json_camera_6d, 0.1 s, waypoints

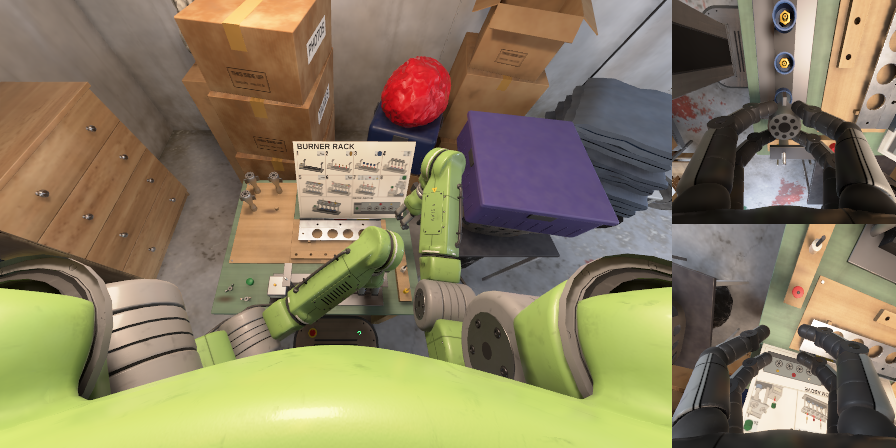R 247 -14 742, 0 47 88, -94 31 -17, 30, tips 18 -23 147, 18 23 146, -18 23 146, -18 -23 147. L 87 164 662, 1 46 89, 1 -89 46, 14, tips 19 15 146, 18 -15 145, -18 -15 145, -18 16 145. Base. Head 0 62. Camera 802, 0 -47 -88
{"right": {"position": [0.247, -0.014, 0.742], "rotation": [0.350, 0.829, -0.436, -0.937, 0.309, -0.166], "gripper": 0.030, "thumb": [0.018, -0.023, 0.147], "index": [0.018, 0.023, 0.146], "middle": [-0.018, 0.023, 0.146], "ring": [-0.018, -0.023, 0.147]}, "left": {"position": [0.087, 0.164, 0.662], "rotation": [-1.000, -0.007, 0.014, 0.013, -0.889, 0.458], "gripper": 0.014, "thumb": [0.019, 0.015, 0.146], "index": [0.018, -0.015, 0.145], "middle": [-0.018, -0.015, 0.145], "ring": [-0.018, 0.016, 0.145]}, "base": [0.000, 0.000, 0.000], "head": [-0.002, 1.083]}

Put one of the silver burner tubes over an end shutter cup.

{"right": {"position": [0.246, -0.014, 0.741], "rotation": [0.350, 0.829, -0.436, -0.937, 0.309, -0.165], "gripper": 0.030, "thumb": [0.018, -0.023, 0.147], "index": [0.018, 0.023, 0.146], "middle": [-0.018, 0.024, 0.146], "ring": [-0.018, -0.023, 0.147]}, "left": {"position": [0.087, 0.164, 0.663], "rotation": [-1.000, -0.015, 0.008, 0.018, -0.884, 0.468], "gripper": 0.021, "thumb": [0.019, 0.019, 0.146], "index": [0.018, -0.019, 0.146], "middle": [-0.018, -0.019, 0.146], "ring": [-0.018, 0.019, 0.146]}, "base": [0.000, 0.000, 0.000], "head": [-0.015, 1.081]}
